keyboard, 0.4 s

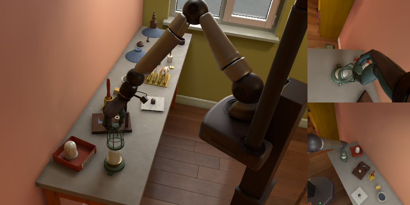R -103 901 989, 1 100 1, -79 1 -62, 25, tips 14 23 124, 24 62 125, 7 63 125, -10 42 56, -22 42 51. Base. Camera 1134, 4 61 79, 100 -7 0

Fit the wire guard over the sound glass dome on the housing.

> f3 s3 q13 x15 thumb 1 0 0 ring 0 2 -1
